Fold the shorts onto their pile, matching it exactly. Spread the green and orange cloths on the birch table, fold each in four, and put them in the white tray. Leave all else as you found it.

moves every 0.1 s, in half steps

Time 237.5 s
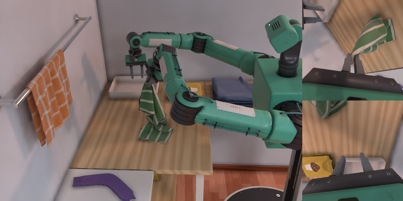C532 R474711651500600500400500493043e563673675 L491692594458585531546550426010e529657485

L561472531504500506500e509474522
L561474531504500506500e508478524
L560472533504502506500e508482526
L559476530505502504500e508484526
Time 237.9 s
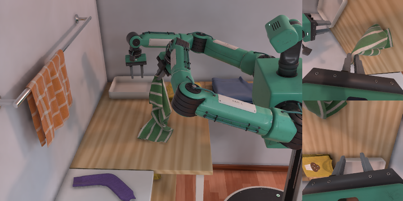C532 R474711651500600500400500493043e563673675 L504686601454582533544554428010e531651490

L554500526503500499500
L548528520500500494500
L543544518499502491500
L543546516499502491500
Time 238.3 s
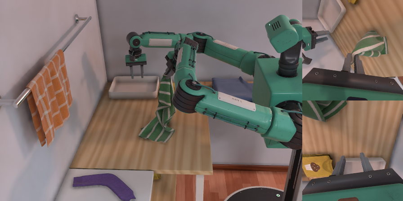C532 R474711651500600500400500493043e563673675 L514690606456583534545553428010e531652495

L543544516499502491500
L543542516499502491500
L545542516499502491500
L545542516499502491500
